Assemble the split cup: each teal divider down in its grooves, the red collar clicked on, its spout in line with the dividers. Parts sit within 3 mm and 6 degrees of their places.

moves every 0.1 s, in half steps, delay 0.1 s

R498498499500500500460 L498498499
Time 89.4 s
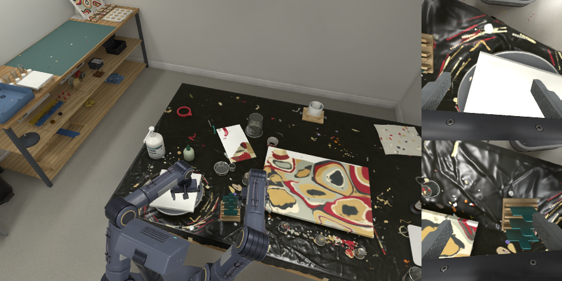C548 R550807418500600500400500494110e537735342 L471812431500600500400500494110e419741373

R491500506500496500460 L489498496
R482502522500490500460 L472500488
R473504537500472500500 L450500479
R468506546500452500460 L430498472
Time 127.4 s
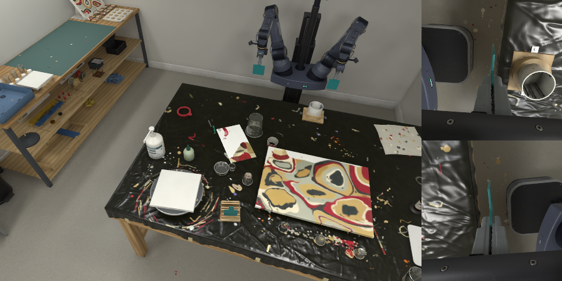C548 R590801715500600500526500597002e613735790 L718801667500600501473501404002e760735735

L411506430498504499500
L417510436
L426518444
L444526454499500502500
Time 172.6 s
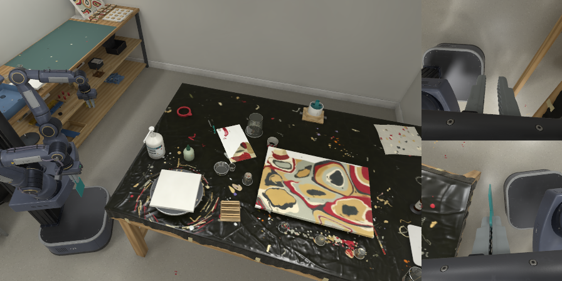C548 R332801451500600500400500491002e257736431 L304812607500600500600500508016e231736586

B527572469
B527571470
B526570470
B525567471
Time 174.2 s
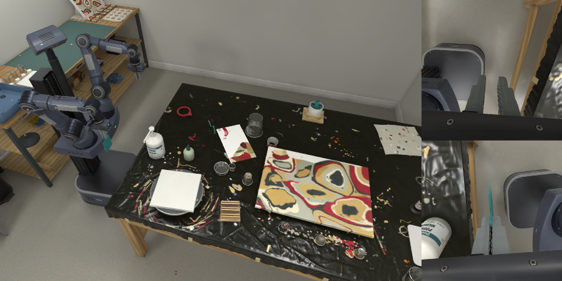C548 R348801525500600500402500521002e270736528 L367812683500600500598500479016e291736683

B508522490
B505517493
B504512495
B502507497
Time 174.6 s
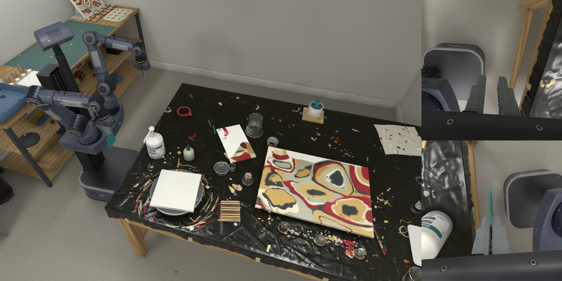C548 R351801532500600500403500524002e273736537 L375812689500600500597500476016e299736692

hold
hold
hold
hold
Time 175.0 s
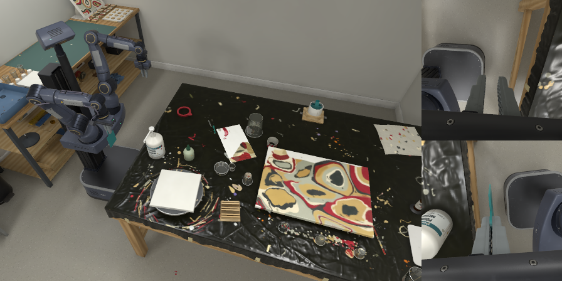C548 R351801533500600500403500524002e274736539 L376812690500600500597500475016e300736693

hold
L514500492500498500540
L533498480500496500540
L556498469500490500540
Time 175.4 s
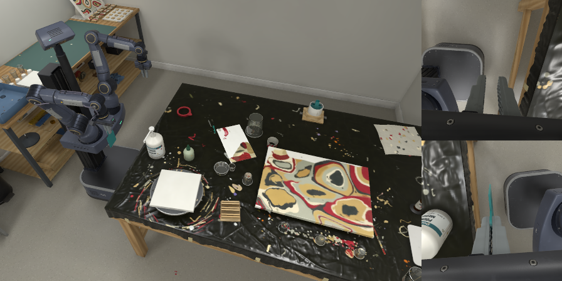C548 R351801533500600500403500524002e274736539 L378812689500600500597500476016e301736693

L574498458500480500540
L594500449500468500540
L602500443500458500540
L609500440501452498540
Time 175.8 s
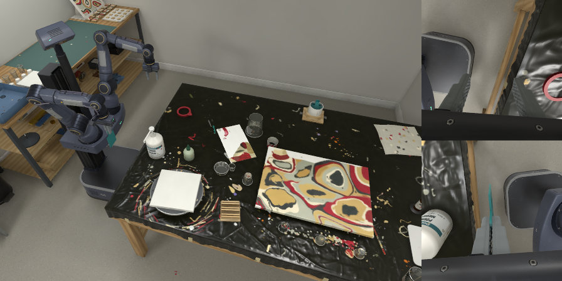C548 R351801533500600500403500524002e274736539 L395812680499600500600501494064e317735692

L607500439499450497538
L610500438499450497500
L609502440498450499500
L605512442500452500500
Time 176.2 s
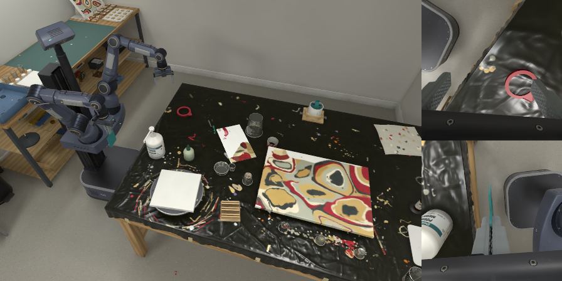C548 R352801533500600500403500524002e274736539 L418812667499600500596500529110e341738685

L601528444501452498500
L595554448501450498500
L581576455499450497500
L553598471499454497500
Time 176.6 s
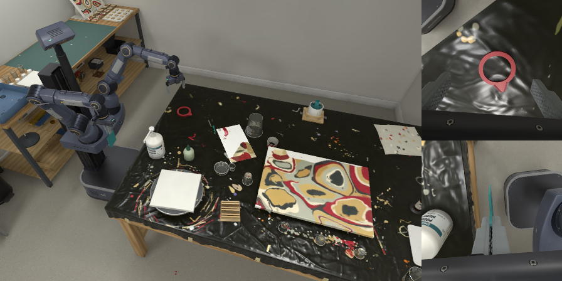C548 R352801533500600500403500524002e274736539 L439821655499600500579501561110e362748674

L528610484499456497500
L509606496501468498500
L502590501500480500500
L499566502
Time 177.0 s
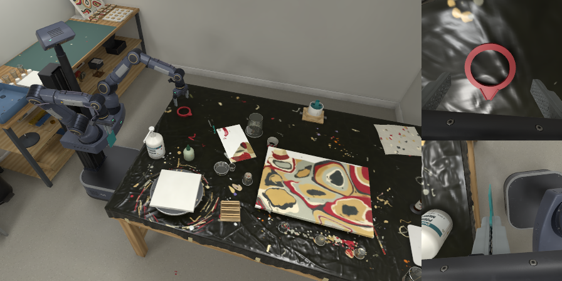C548 R352801533500600500403500524002e273736539 L445842652500600501560500580110e372756668

L499544502
L497522501499500497500
hold
hold
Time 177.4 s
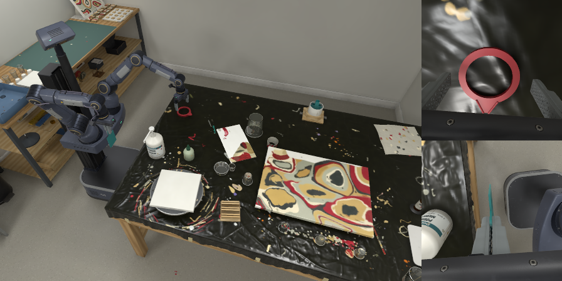C548 R352801533500600500403500524002e273736539 L445851652500600500558500582110e375760668

hold
L503512495
L509528489
L511540486
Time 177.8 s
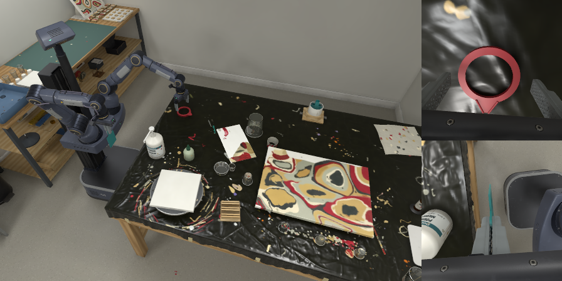C548 R351801533500600500403500524002e273736539 L446853651500600500558500582110e376760668

L509538489
L504532493500500500500
L501526498
L500522500
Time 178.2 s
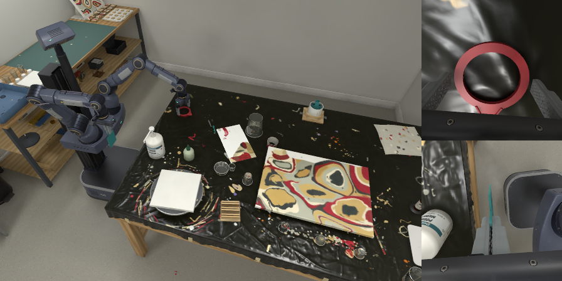C548 R352801533500600500403500524002e273736539 L447860649500600500558500582110e380765666

L499520502
L497512501
hold
hold
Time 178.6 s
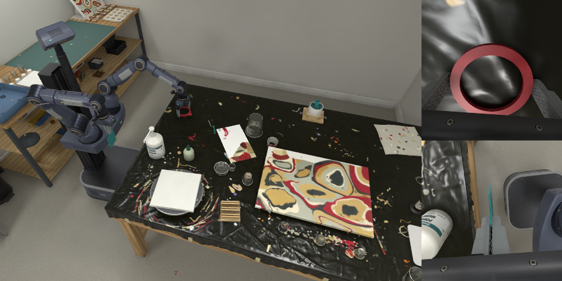C548 R352801533500600500403500524002e273736539 L447864649500600500558500582110e381767666

hold
L499498502500500500460
L499498502500500500460
L500500500500500500460
L498500499
L497498501500500500460
L497498501500500500490
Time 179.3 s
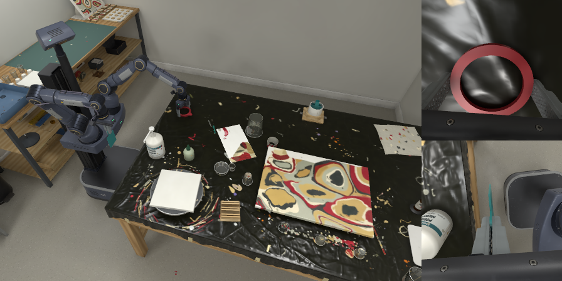C548 R352801533500600500403500524002e273736539 L448864649500600500558500582105e381767665

L497486501500500500490
L498464499500500500490
L499434502500496500500
L499408502500490500500
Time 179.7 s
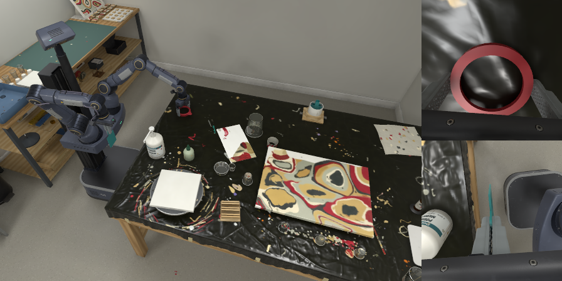C548 R352801533500600500403500524002e273736539 L447861649500600500558500582105e380765666

L493398503500476500500
L488396504500454500500
L480404509500438500500
L473410514500430500500
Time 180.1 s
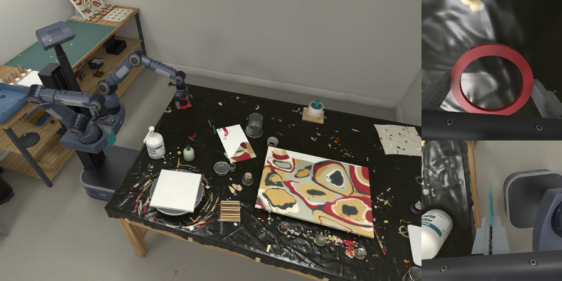C548 R352801533500600500403500524002e273736539 L446841650500600500542500591105e374758666

L462422521500430500500
L448430527500428500500
L438448533500430500500
L429464536499430502500
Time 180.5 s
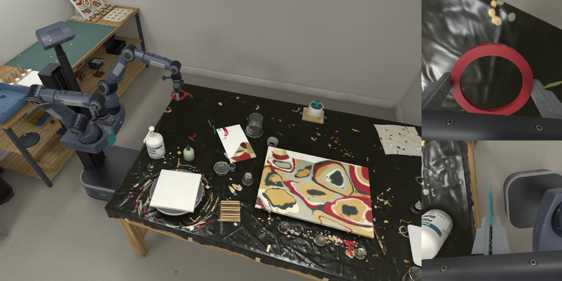C548 R352801533500600500403500524002e273736539 L439824654500600500492500600105e363748667

L423476538499430502500
L420484540500430500500
L419488542500430500500
L418488544500430500500
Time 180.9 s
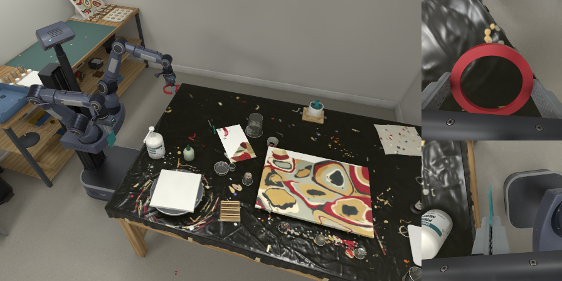C548 R352801533500600500403500524002e274736539 L424819661500600500445500583105e349739672

L419488542501430503500
L421488541501430503500
L418488544500436500500
L416488543500448500500
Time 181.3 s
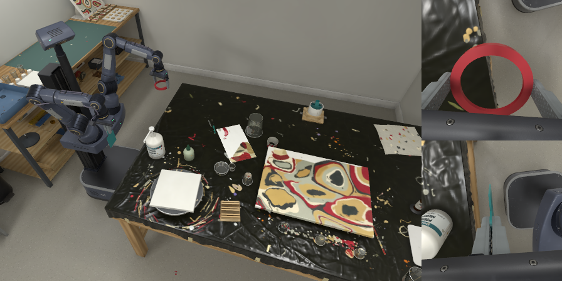C548 R352801533500600500403500524002e274736539 L407817670500600500411500546105e333734680

L426490537500468500500
L446492528502486501500
L466494517
hold
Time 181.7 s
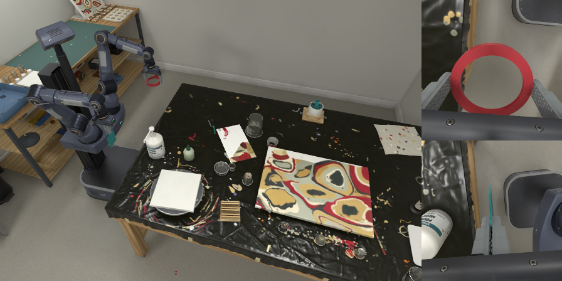C548 R351801533500600500403500524002e274736539 L392815678501600500402501521105e318735691

hold
hold
hold
hold
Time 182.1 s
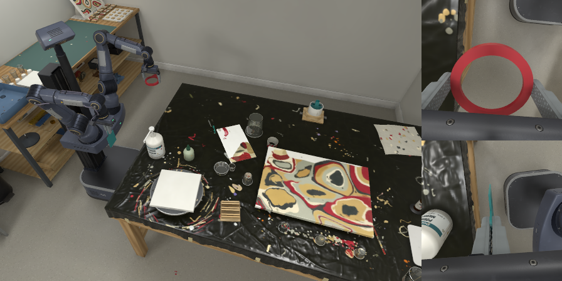C548 R352801533500600500403500524002e274736539 L391814679500600500402500521105e316735692

L499498502
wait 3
B500501499
B499504498
B497508496
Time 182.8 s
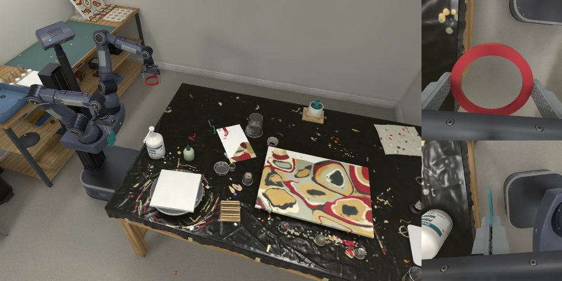C548 R351801533500600500403500524002e274736539 L391814679500600500402500522105e316735693

B496513493
B495517491
B493522488
B492526486
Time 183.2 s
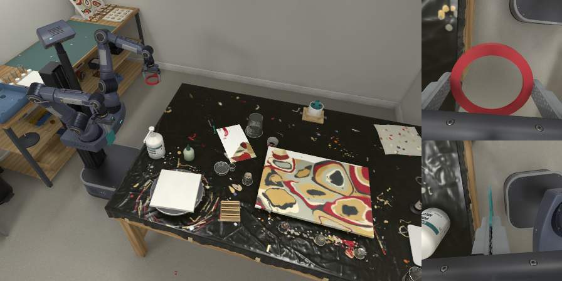C548 R350801537500600500403500526002e272736544 L391814682500600501403500523105e317735697

B491531484
B490535482
B489538480
B487542477
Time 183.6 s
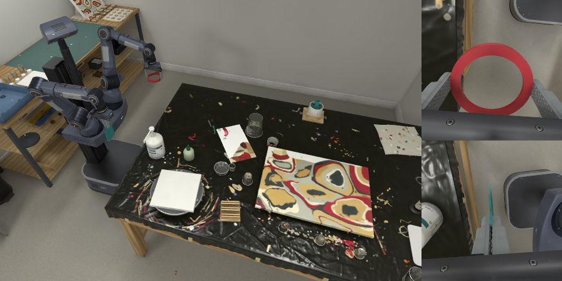C548 R345801547500600500405500530002e268736558 L393814690500600500404500528105e320735709

B486545475
B486550473
B485554471
B484557470
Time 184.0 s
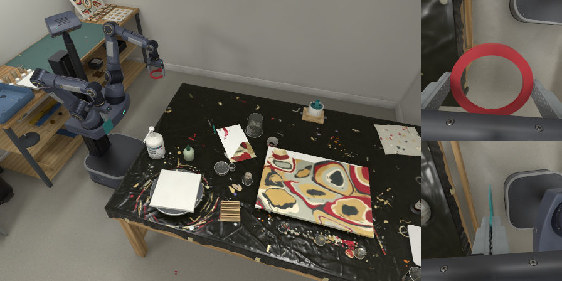C548 R338801562500600500407500537002e262736579 L397814702500600501406500535105e326735725

B483559469
B482561468
B482564466
B481568464
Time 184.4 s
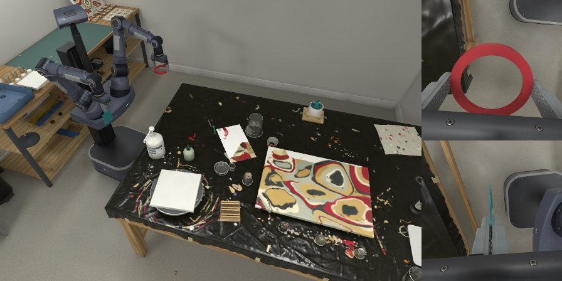C548 R333801584500600500411500545002e258736607 L403814717500600500410500543105e334735747

B481570463
B480570463
B480571462
B480573461
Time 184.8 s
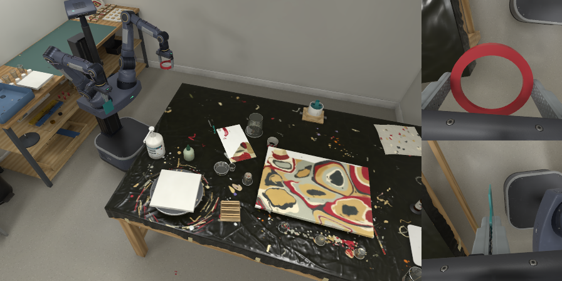C548 R328801609500600500416500555002e256736640 L412814734500600500415500552105e347735771

B480575460
B479574461
B479576460
B479575460
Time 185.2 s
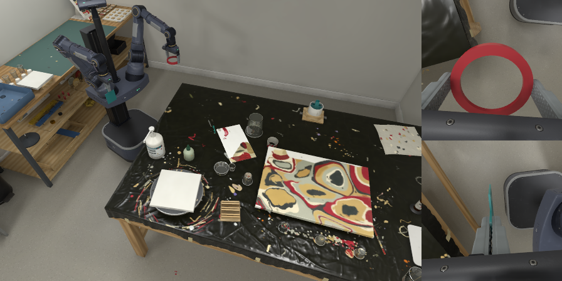C548 R325801636500600500423500564002e258736675 L424814751500600500421500562105e363735795

B479576459
B479574460
B480573462
B480574461
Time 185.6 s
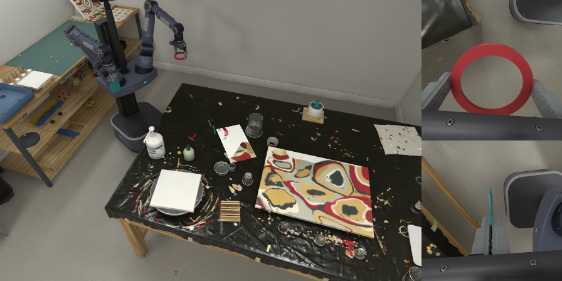C548 R326801665500600500431500573002e264736711 L438814767500600500429500571105e382735818

B480573461
B480571462
B481569463
B482565465
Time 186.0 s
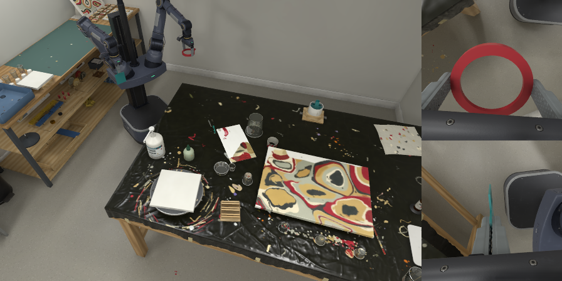C548 R330801691500600500440500580002e274736745 L453814780500600500438500578105e404735837

B482565465
B482561468
B483560468
B484556470
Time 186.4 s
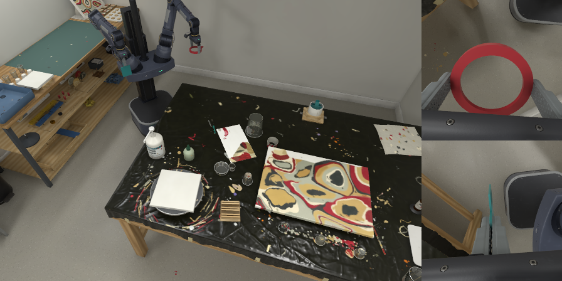C548 R337801714500600500448500586002e285736773 L467814790500600500446500584105e424735852

B485552472
B486549475
B487546476
B488542478
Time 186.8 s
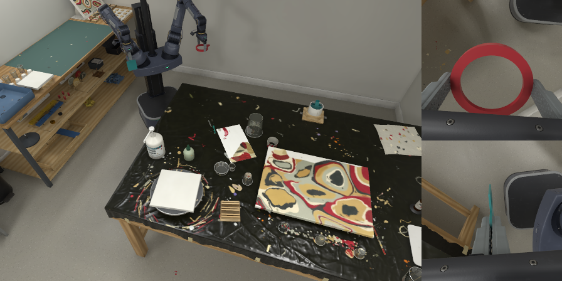C548 R344801733500600500456500590002e297736796 L480814798500600500453500588105e442735863

B488538479
B490534482
B491530484
B492526486
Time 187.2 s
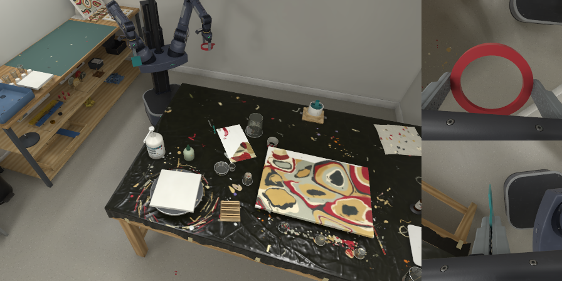C548 R350801746500600500461500592002e307736812 L490814803500600500458500591105e456735870

B493521489
B495517491
B496512493
B498508496
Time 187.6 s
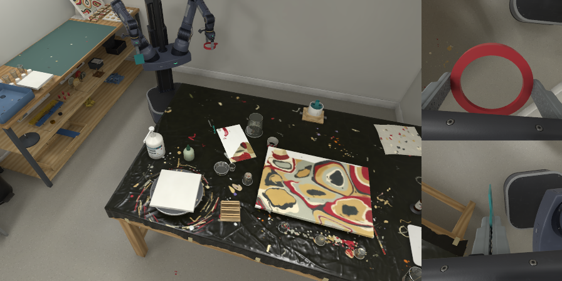C548 R354801754500600500464500593002e313736821 L496814806500600500462500592105e464735874

hold
hold
hold
hold
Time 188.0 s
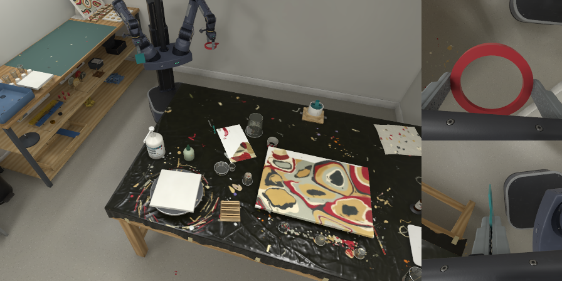C548 R355801755500600500465500594002e315736823 L497814806500600500462500593105e466735875

hold
hold
B500501500
B501504499
B503508498
